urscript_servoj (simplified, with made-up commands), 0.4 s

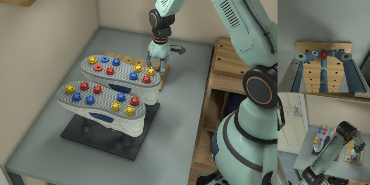R joints 37 38 109 7 28 -105, 365 -288 40, 0 -1 -100, 46 89 -1, 18, tips 0 -16 147, 15 9 146, -14 8 147. Torso joints 303. Base. Camera 144 714 895, 21 -69 -70, -95 -30 1
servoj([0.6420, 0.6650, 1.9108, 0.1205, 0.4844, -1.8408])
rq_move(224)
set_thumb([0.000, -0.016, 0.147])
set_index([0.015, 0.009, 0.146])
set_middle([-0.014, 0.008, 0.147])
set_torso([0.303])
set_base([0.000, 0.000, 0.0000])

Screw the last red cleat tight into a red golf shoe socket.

servoj([0.5688, 0.4800, 1.9067, 0.0701, 0.6694, -1.9499])
rq_move(250)
set_thumb([0.000, -0.013, 0.145])
set_index([0.011, 0.007, 0.145])
set_middle([-0.011, 0.007, 0.145])
set_base([0.000, 0.000, -0.0001])
